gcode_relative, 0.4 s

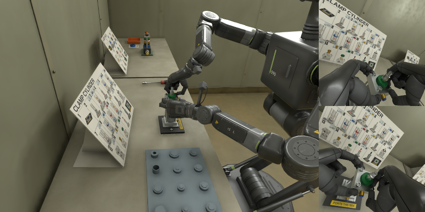R 523 -57 148, 0 -1 -100, 96 -27 0, 2, tips 17 35 105, 19 59 106, 7 43 69, -10 40 61, -21 40 55. L 543 -9 146, 0 -94 -34, -100 0 0, 52, tips 15 -14 124, 23 -80 125, 6 -80 126, -10 -43 56, -22 -42 51. Base. Camera 683 778 614, -9 -85 -53, -100 9 2

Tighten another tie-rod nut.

T1 G91 G1 X-0.2 Y-0.3 Z-0.2 A0.1 B0.1 C1.3 S1.4
T1 M100 (thumb) -0.3 -1.3 1.2
T1 M100 (index) -0.1 -1.2 1.0
T1 M100 (middle) -0.5 -0.1 2.7
T1 M100 (ring) 0.0 0.0 2.5
T1 M100 (little) -0.2 -0.5 1.9
T2 G91 G1 X0.1 Y0.3 Z0.0 A0.0 B0.0 C0.0 S36.9
